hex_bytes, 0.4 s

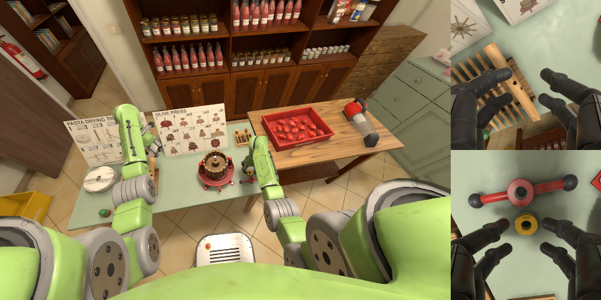R 152 807 401, 0 100 0, -100 0 -2, 38, tips 19 -27 147, 18 27 147, -18 27 147, -18 -27 147. L -377 654 429, 0 100 0, 95 0 -31, 34, tips 19 25 146, 18 -25 147, -18 -25 146, -18 25 146. Base. Head -5 56. Camera 862, 0 83 56, 100 0 0

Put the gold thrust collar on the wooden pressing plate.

8028119B2800800800C708008417FD8007C07F98007AF7FF80084D7FF800800800800800800BBB800800800800800800800800800800800800800800800800800
